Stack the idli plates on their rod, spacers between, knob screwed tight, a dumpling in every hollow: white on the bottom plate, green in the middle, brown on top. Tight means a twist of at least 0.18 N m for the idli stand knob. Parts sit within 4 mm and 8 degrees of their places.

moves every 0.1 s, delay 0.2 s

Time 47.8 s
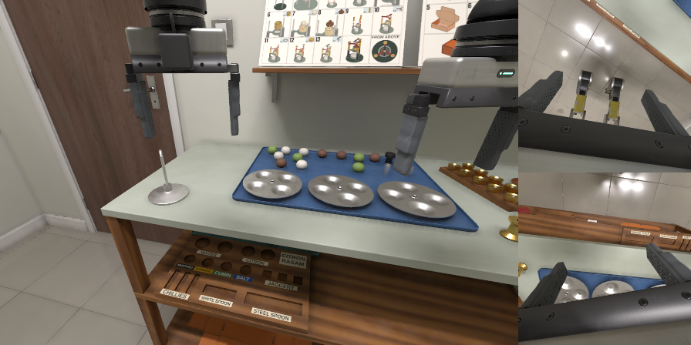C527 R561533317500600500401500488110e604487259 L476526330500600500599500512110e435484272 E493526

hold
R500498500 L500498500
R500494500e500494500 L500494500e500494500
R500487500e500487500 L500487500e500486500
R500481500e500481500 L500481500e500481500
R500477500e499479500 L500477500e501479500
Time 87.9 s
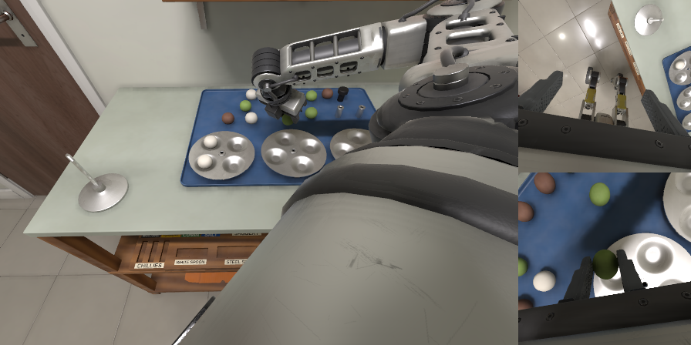C553 R522602378532585542579500439034e571534339 L402516276500600500563500578110e417474206 E449552

R497510488
R497511490
R498514494
R500517498
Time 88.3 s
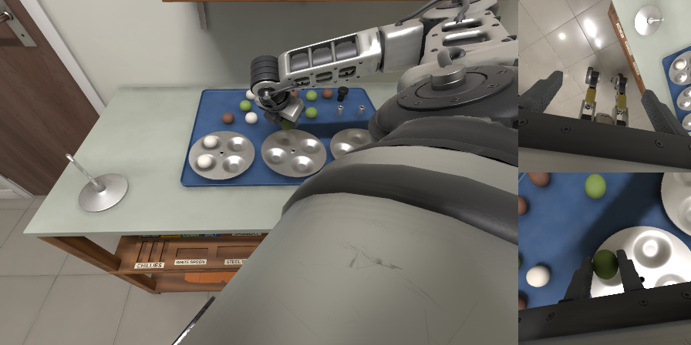C553 R521605374532585542579500439034e571535339 L402516276500600500563500578110e417474206 E449552

R500516500
R500514500
R500509500
R500506500500500500518
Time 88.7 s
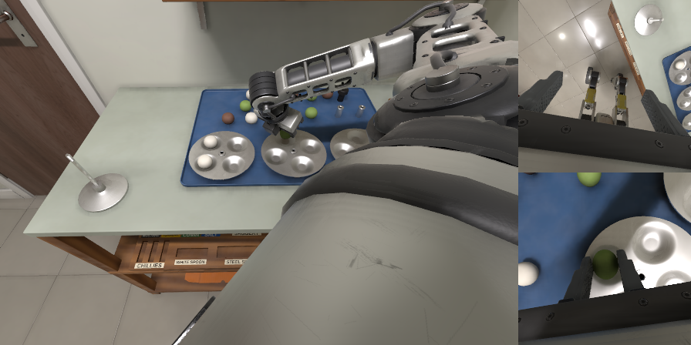C553 R520611372532585542579500439034e569538340 L402516276500600500563500578110e417474206 E449552

hold
hold
hold
hold
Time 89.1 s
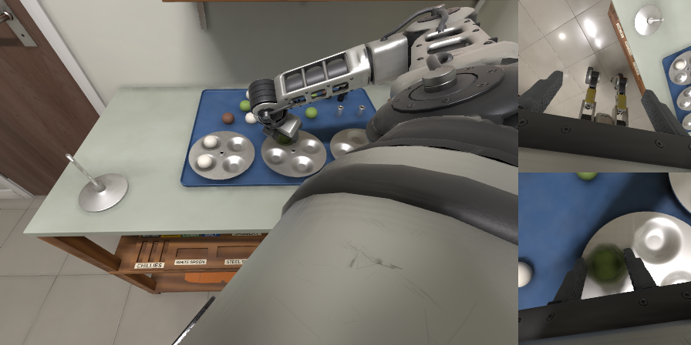C553 R521614373532585542579500439052e568539340 L402516276500600500563500578110e417474206 E449552

hold
R502489502
R505478507
R515475519498500501500
R525479532497500502500
R531488540497500503500
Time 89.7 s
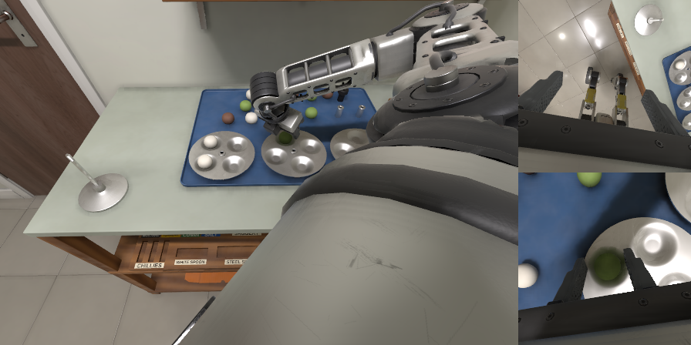C553 R521610374532585542579500439052e570537340 L402516276500600500563500578110e417474206 E449552

R532497542497500503500
R532503541496500503500
R530506538497500503500
R523509529498500502500
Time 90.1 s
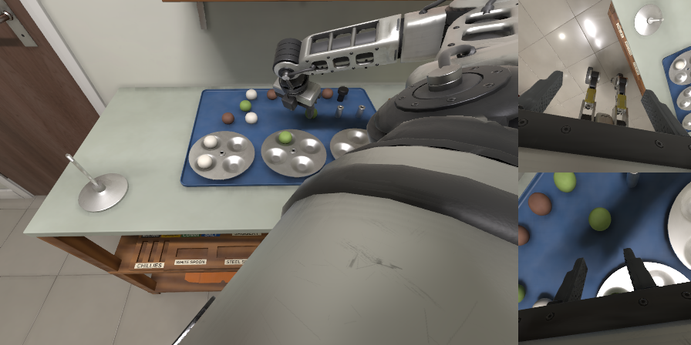C552 R534604390529588538579500439052e577531336 L402516276500600500563500578110e417474206 E449552

R514511519498500501500
R506507509
R502503503
hold
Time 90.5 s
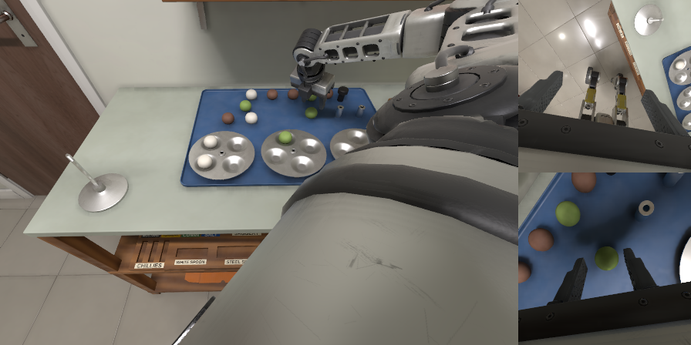C553 R544608402526590534579500439052e576531336 L402516276500600500563500578110e417474206 E449552

hold
R499509499500500501497
R499517498
R500518498500499500497
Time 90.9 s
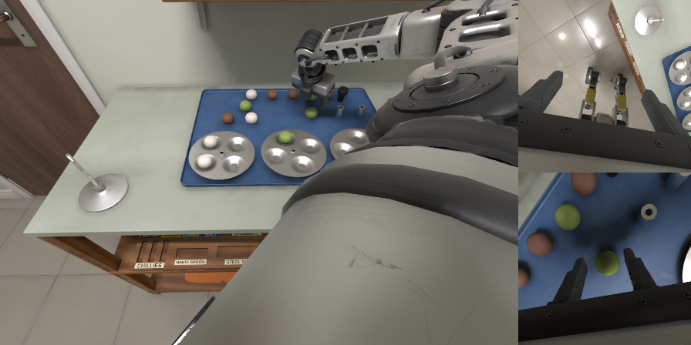C553 R544609403526590534579500439052e576532336 L402516276500600500563500578110e417474206 E449552

R500513499
R499508500500500500497
R500505500
hold
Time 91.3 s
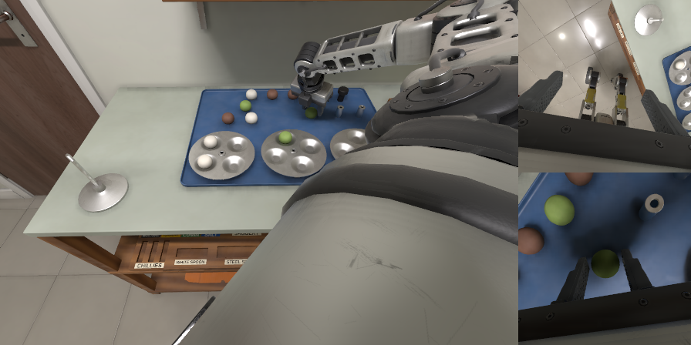C553 R544615403525591534580500440046e575533337 L402516276500600500563500578110e417474206 E449552

R500501500
R500500500500500500497
hold
R500500500500500500497
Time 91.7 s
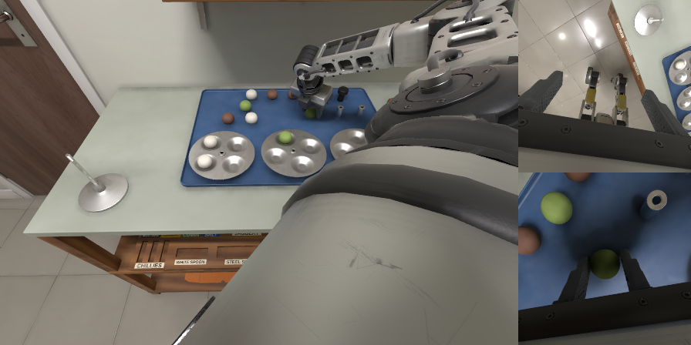C553 R544617403525591534580500439043e574534337 L402516276500600500563500578110e417474206 E449552

hold
hold
R500500500500500500497
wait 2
R500490499500500500497
R499480496
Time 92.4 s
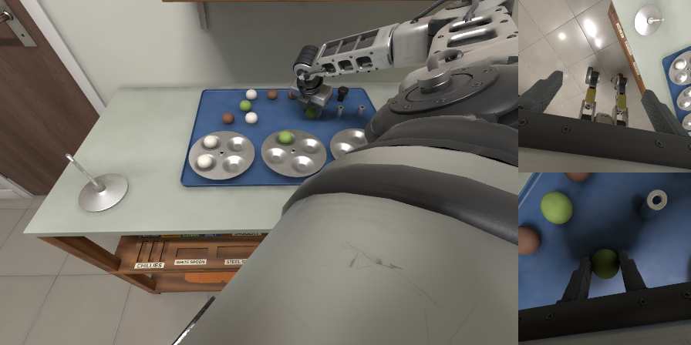C553 R544617403526591534580500439037e574534337 L402516276500600500563500578110e417474206 E449552

R498473487
R496472476
R494478466499500500497
R493487459
